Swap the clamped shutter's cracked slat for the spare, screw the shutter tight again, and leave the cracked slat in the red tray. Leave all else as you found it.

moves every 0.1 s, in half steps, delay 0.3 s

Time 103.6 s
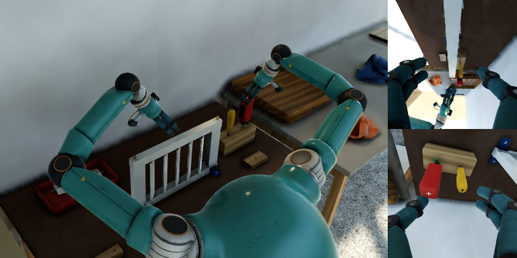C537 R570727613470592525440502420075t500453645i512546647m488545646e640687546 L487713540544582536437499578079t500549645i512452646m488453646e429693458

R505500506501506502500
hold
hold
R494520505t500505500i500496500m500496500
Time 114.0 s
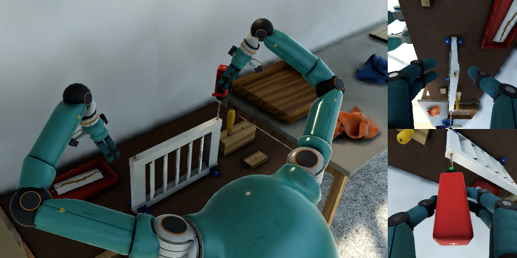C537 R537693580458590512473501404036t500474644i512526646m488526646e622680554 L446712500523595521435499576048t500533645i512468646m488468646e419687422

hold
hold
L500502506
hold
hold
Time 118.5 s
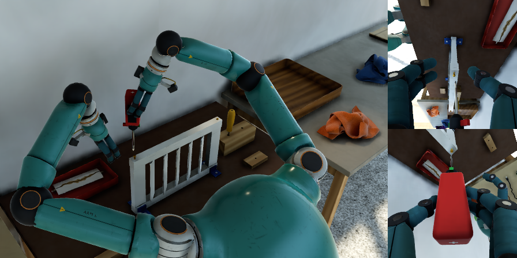C537 R465684520458591500501500400036t500473644i512526646m488526646e553666543 L446712501523595520435499576048t500533645i512468646m488468646e419687422

R509516498
R506518498
R503514500
R500512500
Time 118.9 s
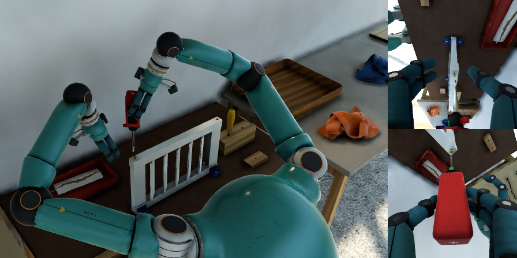C537 R466686520458591499501500400036t500473644i512526646m488526646e553666543 L446712501523595521435499576048t500533645i512468646m488468646e419687422

R500510500
R500510500
R500512500
R500518500
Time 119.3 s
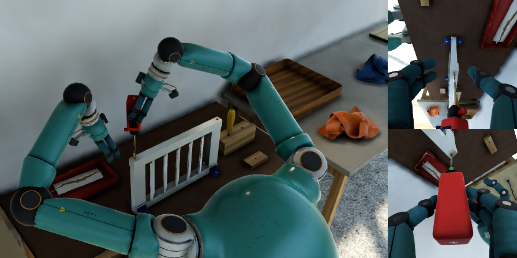C537 R466689519458591499501500400036t500473644i512526646m488526646e554668545 L446712501523595521435499576048t500533645i512468646m488468646e419687422

R500520500
R498522501
hold
R497524503
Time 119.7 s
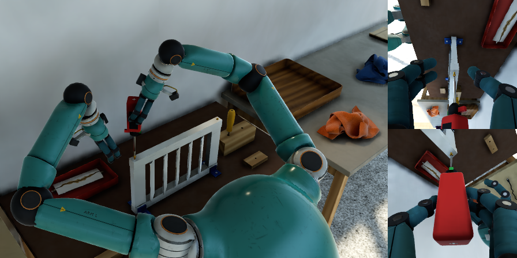C537 R467690519457590500501500400036t500474644i512526646m488526646e555669546 L446712501523595521435499576048t500533645i512468646m488468646e419687422

hold
R498524501
hold
R497524503
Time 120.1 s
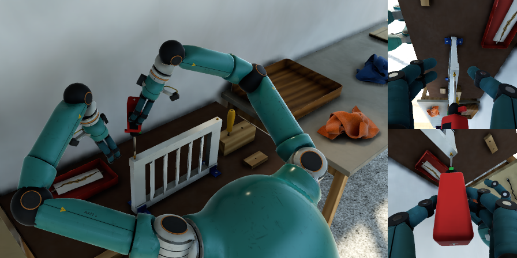C537 R467691519456590500501500400036t500474644i512526646m488526646e555669546 L447712500523595521435499576048t500533645i512468646m488468646e419687422

hold
R496524501
R496524501
R497524503
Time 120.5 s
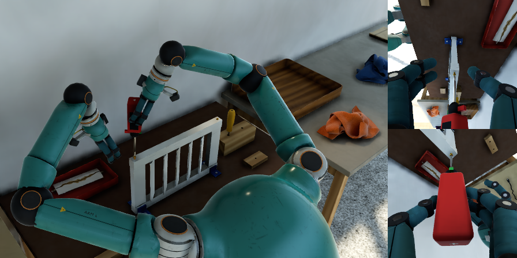C537 R467691519456590500501500400036t500474644i512526646m488526646e555669546 L447712500523595521435499576048t500533645i512468646m488468646e419687422

R497524503
R497524503
hold
R497524503
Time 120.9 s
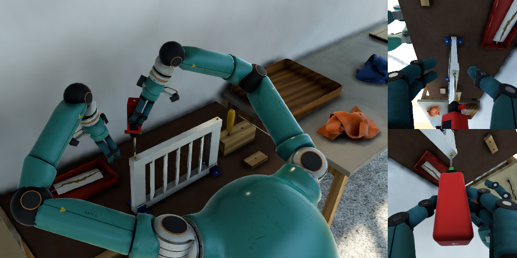C537 R467691519456590500501500400036t500474644i512526646m488526646e555669547 L447712500523595521435499576048t500533645i512468646m488468646e419687422

R497524500
R497524500
R497524503
R497524503
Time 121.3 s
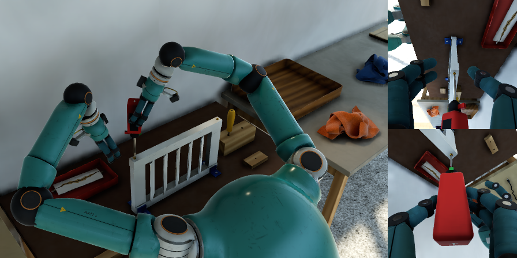C537 R467692519456590499501500400036t500474644i512526646m488526646e555670547 L447712500523595521435499576048t500533645i512468646m488468646e419687422

R497524503
hold
hold
hold
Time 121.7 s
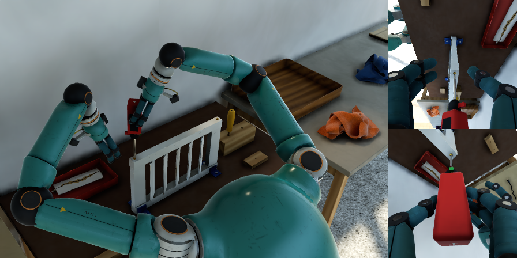C537 R467692519456590500501500400036t500474644i512526646m488526646e555670547 L447712500523595521435499576048t500533645i512468646m488468646e419687422

hold
Ri500478493m500476493
hold
hold
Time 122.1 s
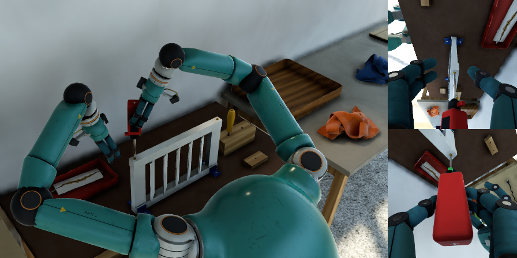C537 R467693519456590499503500400036t500474644i512525646m488527646e555670547 L447712500523595521435499576048t500533645i512468646m488468646e419687422

hold
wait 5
R497512503497502497500
R497506503497498497500
R497502503500494497500
